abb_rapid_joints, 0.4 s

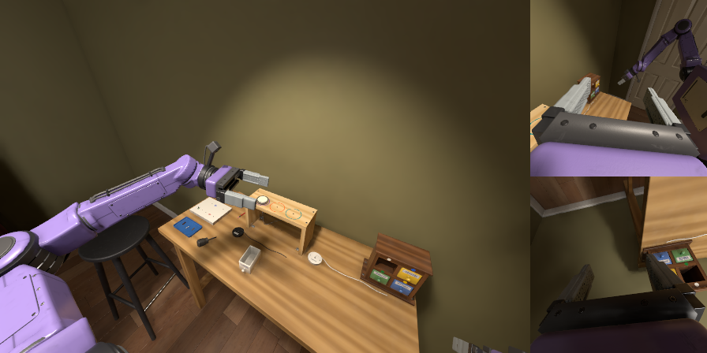R joints 157 34 -7 130 -130 -24 116, 487 -346 958, 57 -6 -82, 12 99 0, 94. L joints 162 84 32 110 14 -69 126, 457 227 1267, 17 -98 -12, -98 -17 0, 94. Torso joints 778. Base. Camera 131 41 1520, 78 40 -49, 45 -89 0
T_ROB_R: MoveAbsJ [157.4,34.3,-7.4,130.5,-130.1,-24.2,116.2], vmax, fine, tool0;
T_ROB_R: g_MoveTo 94.0;
T_ROB_L: MoveAbsJ [161.6,84.5,31.7,110.1,14.2,-69.2,125.7], vmax, fine, tool0;
T_ROB_L: g_MoveTo 94.0;
Set_torso [777.6];
Set_base [0.0,0.0,0.0];

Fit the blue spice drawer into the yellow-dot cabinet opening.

Stop;
